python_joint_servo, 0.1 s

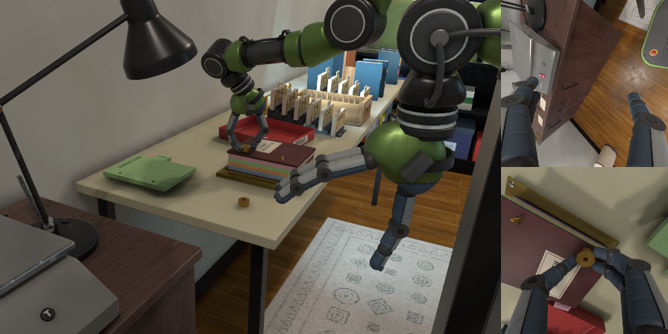R joints 27 9 69 -25 -109 -42, 389 -410 892, 0 0 -100, 97 23 0, 21, tips 0 -19 146, 12 21 146, -12 18 147. L joints -14 -49 136 1 -91 14, 233 218 1026, 59 -1 -81, -81 0 -59, 126, tips 0 75 145, 12 -74 147, -12 -74 147. Torso joints 838. Base. Camera 306 674 1286, 6 -92 -39, -100 -8 3
right.servo_j([0.471, 0.156, 1.204, -0.440, -1.903, -0.737])
right.gripper.move(0.021)
right.move_thumb(0.000, -0.019, 0.146)
right.move_index(0.012, 0.021, 0.146)
right.move_middle(-0.012, 0.018, 0.147)
left.servo_j([-0.250, -0.860, 2.374, 0.010, -1.581, 0.245])
left.gripper.move(0.126)
left.move_thumb(0.000, 0.075, 0.145)
left.move_index(0.012, -0.074, 0.147)
left.move_middle(-0.012, -0.074, 0.147)
torso.move(0.838)
base.move(0.000, 0.000, 0.000)

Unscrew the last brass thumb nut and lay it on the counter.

right.servo_j([0.419, 0.072, 1.312, -0.615, -1.680, -1.146])
right.gripper.move(0.003)
right.move_thumb(0.000, -0.009, 0.142)
right.move_index(0.012, 0.010, 0.144)
right.move_middle(-0.012, 0.013, 0.145)
left.servo_j([-0.244, -0.861, 2.374, 0.010, -1.580, 0.239])
